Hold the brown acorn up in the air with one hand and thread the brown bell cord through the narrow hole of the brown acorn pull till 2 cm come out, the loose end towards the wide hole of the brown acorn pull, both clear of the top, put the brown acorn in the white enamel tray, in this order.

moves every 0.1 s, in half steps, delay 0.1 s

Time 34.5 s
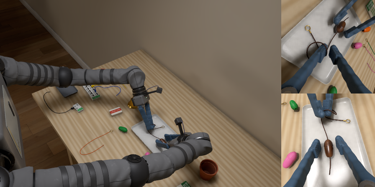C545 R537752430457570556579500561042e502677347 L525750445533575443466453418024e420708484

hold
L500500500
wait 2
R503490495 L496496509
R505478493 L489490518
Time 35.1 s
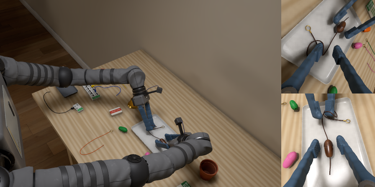C545 R537752430457570556579500561042e503676347 L525750445533575443466453418024e420708484

R510460486e517462472 L481480532
R513446481 L473470543
R520428474 L469456552
R525418467 L469440554
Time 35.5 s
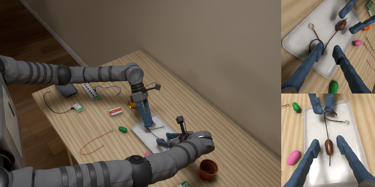C545 R539746428457571556579500561042e506670342 L522747450533575443466453418024e417706489

R528412462 L471424552e479468540
R527414460 L474412545e484464537
R526426465 L478414536e490464532
R521442472 L485424527e495466527
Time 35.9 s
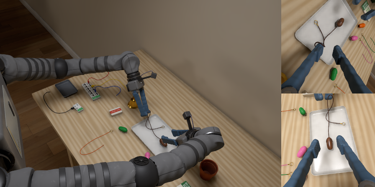C545 R543733423457571556580500561042e508663337 L518737458533575443466453418024e414703494

R515466481 L491450516e499476516
hold
L498490502
R500498498
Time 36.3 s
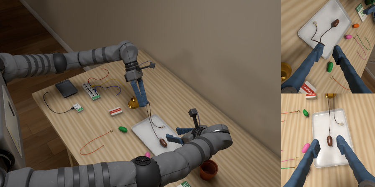C545 R546726419457570556579500561042e509659335 L515727461533575443466453418024e413698497

hold
hold
hold
hold
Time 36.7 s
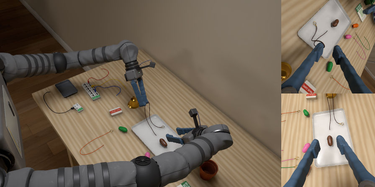C545 R546726419457570556579500561042e509659334 L515726461533575443466453418024e413698498

hold
hold
hold
hold
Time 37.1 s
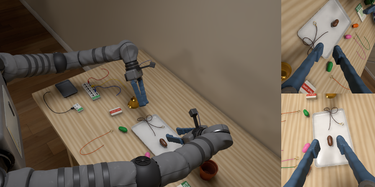C545 R546726419457570556579500561042e509659334 L515726461533575443466453418024e413698498

hold
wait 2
R497508505 L498508500505504495500
R495516507 L496518499508510488500
R492526512 L496528499511516482500
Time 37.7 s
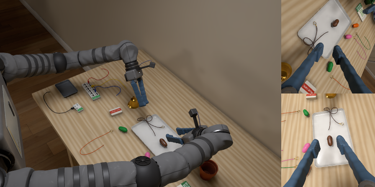C545 R545726419457570556579500561042e509659334 L515727461533576444465455418024e413698498

R491530516 L494536499514522475503
R489534518 L496538499515524473500
R487536519 L494542499517524470504
R487538519 L494542499517524470500
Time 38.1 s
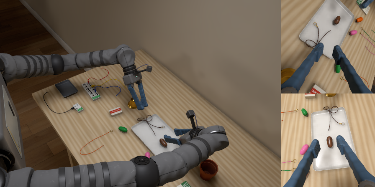C545 R544731422457570556579500561042e508662336 L515733461536575445450466420024e410701498

R487538519 L494542499517526470500
R487536519 L493540497515526471500
R489536518 L493540497515526473500
R491534516 L494538499514522475500
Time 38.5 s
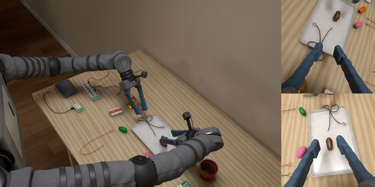C545 R542737425456570556579500561042e507665339 L514739461541574447435483426028e405704498

R492528514 L494532499512518477500
R492522512 L496526499511514482500
R496516509 L498518498508512486500
R497510505 L498512500504508491500
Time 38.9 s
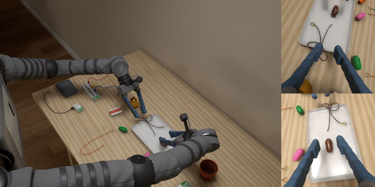C545 R540742427457570556579500561042e506669342 L513745460545572447426498433028e401708497

R498506502 Le495510495
hold
hold
hold
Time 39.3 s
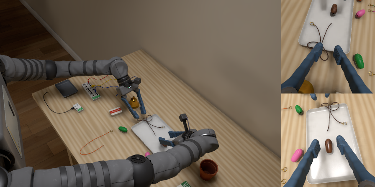C545 R540743427457570556579500561042e505670343 L512746461545572447424500435028e400709497

hold
L500502500507500507500
L498504500514500512500
L498508502526502520500
L495512505531502527496
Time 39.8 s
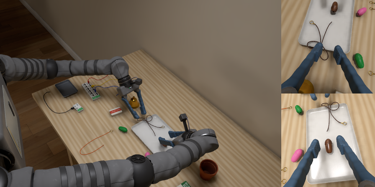C545 R540743427457570556579500561042e505670343 L512746461541577452424500435028e403706497

L495512505536502530500
L493512505538502532494
L493510505538502532500
L493510507538504532500
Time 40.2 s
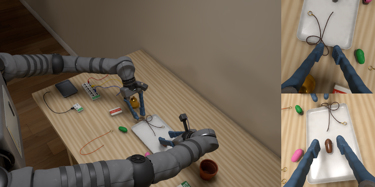C545 R540743427457571556579500561042e505670343 L511748461526591468423500436022e413698498

L493510507538502532500
L493510507538502532495
L493508507538502532500
L493508507538504530500e577436468
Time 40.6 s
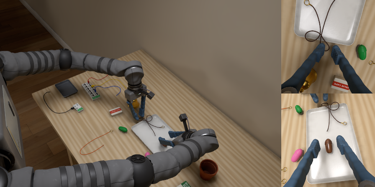C545 R540743427457571556579500561042e505670343 L510750462511598486422500437017e421691496

L495506507536504528500e572434469
L495504507531502523500e563438468
L497502505524500518500e550452471
L497502505519500515497
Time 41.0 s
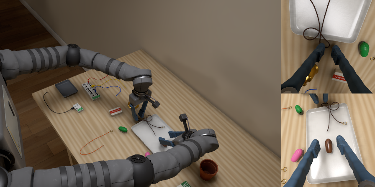C545 R540743427457570556579500561042e505670343 L509751463495600506421500438017e435680490

hold
hold
hold
hold
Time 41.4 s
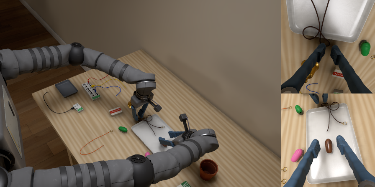C545 R540743427457570556579500561042e505670343 L509751464491599511421500438014e438677488

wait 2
R497510505 L500504500
R493522507500502500500 L500506500
R490532510 L500510500e502494500
R490536512 L500510498e504490499
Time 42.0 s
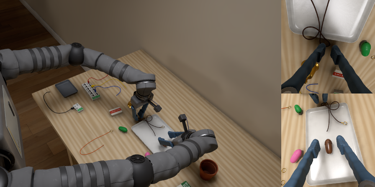C545 R539745428457570556580500560042e505671343 L509752464491599511421500438014e438677488

R490534512 L500508498
R490532512 L500508498
R491526508 L500508500
R495520505
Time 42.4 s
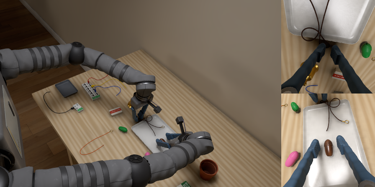C545 R537751430457570557580500560042e503675346 L509754463491599511421500438014e438676488

hold
R498506502
hold
hold
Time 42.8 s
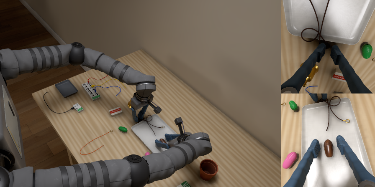C545 R537752430457570557580500560042e503676346 L509754463491599511421500438014e438677487

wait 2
L500502500
L500504500
hold
L500504500
L500504500
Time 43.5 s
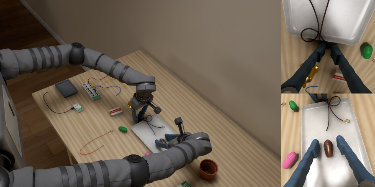C545 R537752430457570557580500560042e503676347 L509754463491599511421500438014e438677487

L500504500
L500504500
L500504500
L500504500
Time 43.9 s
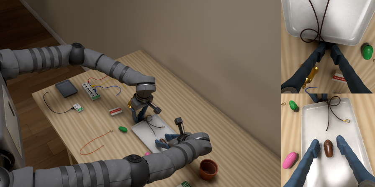C545 R537752430457570557580500560042e503676346 L509755463491599511421500438014e438677487

L500504500
L500504500
L500504500
L500504500
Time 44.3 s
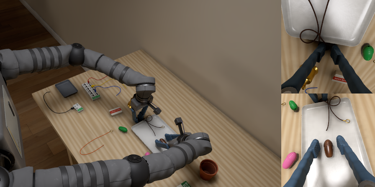C545 R537752430457570557580500560042e503676346 L509756463491599511421500438014e438678487

hold
L500504500
hold
L500504500
